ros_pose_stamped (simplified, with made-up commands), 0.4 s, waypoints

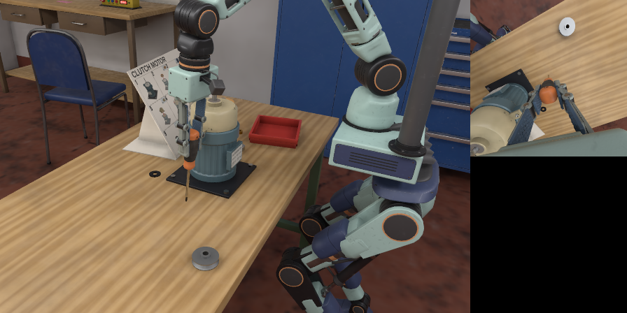R 378 413 198, 7 -1 -100, 19 98 0, 31. Base. Camera -41 1136 606, 35 -82 -46, -91 -41 4
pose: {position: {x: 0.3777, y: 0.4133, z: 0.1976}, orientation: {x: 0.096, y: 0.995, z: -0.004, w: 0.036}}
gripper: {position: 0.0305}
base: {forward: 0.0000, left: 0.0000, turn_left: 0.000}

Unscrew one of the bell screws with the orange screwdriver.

pose: {position: {x: 0.3778, y: 0.4141, z: 0.2109}, orientation: {x: 0.097, y: 0.995, z: 0.001, w: -0.002}}
gripper: {position: 0.0000}
base: {forward: -0.0001, left: 0.0002, turn_left: 0.000}
